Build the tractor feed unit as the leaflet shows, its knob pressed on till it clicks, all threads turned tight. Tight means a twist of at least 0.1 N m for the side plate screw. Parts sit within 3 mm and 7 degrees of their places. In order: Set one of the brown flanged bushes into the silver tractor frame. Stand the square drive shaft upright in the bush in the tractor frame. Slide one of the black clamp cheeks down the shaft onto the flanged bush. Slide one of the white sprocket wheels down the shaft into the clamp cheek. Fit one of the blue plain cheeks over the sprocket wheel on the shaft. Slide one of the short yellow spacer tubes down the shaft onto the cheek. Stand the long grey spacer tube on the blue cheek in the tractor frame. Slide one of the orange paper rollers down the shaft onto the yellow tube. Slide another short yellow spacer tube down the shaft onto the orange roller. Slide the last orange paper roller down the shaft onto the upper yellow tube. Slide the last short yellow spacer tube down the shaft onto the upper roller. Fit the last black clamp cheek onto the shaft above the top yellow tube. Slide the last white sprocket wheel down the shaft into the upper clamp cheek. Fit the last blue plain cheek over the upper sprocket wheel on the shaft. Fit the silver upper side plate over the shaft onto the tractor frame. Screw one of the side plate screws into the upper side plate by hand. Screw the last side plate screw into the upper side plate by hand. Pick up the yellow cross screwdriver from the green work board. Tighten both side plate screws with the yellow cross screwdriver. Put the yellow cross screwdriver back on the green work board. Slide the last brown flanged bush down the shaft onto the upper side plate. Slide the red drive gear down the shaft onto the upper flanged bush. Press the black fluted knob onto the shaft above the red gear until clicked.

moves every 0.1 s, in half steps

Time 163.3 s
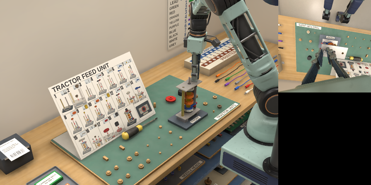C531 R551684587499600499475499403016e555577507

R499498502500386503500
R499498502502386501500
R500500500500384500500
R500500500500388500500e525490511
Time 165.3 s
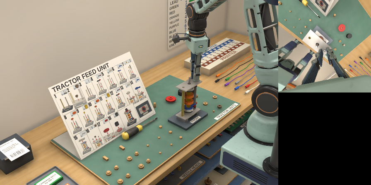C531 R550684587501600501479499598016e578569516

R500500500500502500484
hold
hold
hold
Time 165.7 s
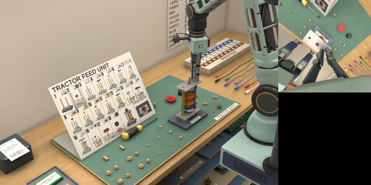C531 R550684587501600501480499598009e578569516

R500500500500514500500
R500500500500558500500
R500500500500598500500
R500500500498614499500
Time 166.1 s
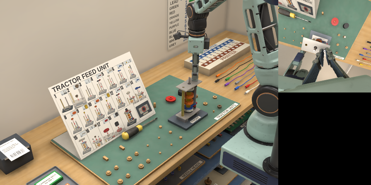C531 R550684587501600500530499595009e577570516

R500500500498614499500
R500500500500616497500
R500500500501618498500e480504493
R500500500501614498500
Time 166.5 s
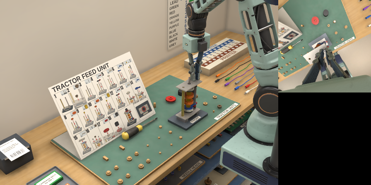C531 R550684587501600499593499538009e573570515

R500500500501616498500
R500500500500616500500
R500500500500616500500e477508490
R500500500498616499500
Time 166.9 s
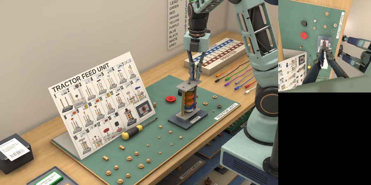C531 R551684587500600499589500454009e569571513

R500500500500618497500
R500500500500616497500
R500500500501616498500e465512486
R500502500501616498500
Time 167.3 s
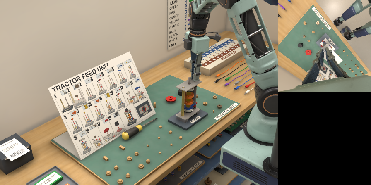C531 R551684587499600499521499402009e562574510

R500502500500616497500
R500502500498616499500
R500502500500614500500
R500502500500614497500e440534481
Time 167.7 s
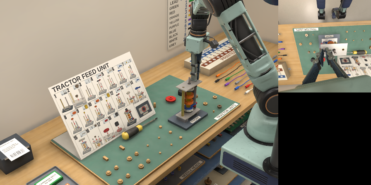C531 R551684587498600500437499422009e553578507

R500502500500616497500
R500502500500614497500
R500502500500602497500
R500502500500558497500
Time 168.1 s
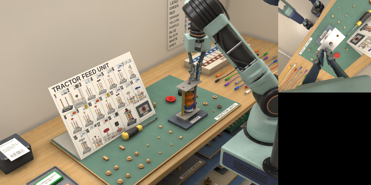C531 R551684587499600501401499488009e540586504

R500502500500516500500
R500502500500502500500
hold
hold
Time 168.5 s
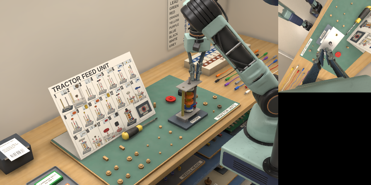C531 R551684587499600501400499491009e539587503

R500502500500500500510
R500502500500500500507
hold
hold
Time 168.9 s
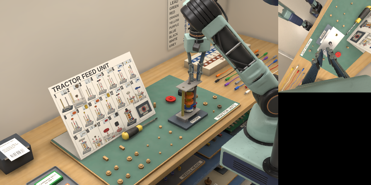C531 R551684587499600501400499491016e539587503

R500500500500484500500
R500500500500442500500
R503500500500404500500
R502500501499390502500
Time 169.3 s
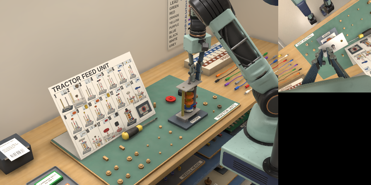C531 R551685587499600500418500443016e545583505

R500500500500388503500
R499500502502388501500
R500500500502384501500
R499500502500388500500
